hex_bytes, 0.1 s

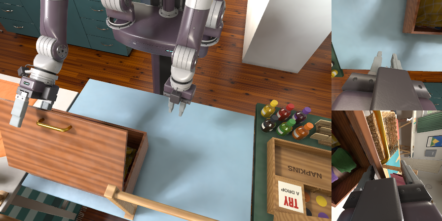R -388 512 291, -30 53 -79, -18 -85 -50, 75. L 47 613 402, -6 99 -14, -92 1 40, 28. Base. Camera 1657, 1 84 55, 100 -1 0

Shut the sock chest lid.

800800800800800800333800800800800800800B2C800800800
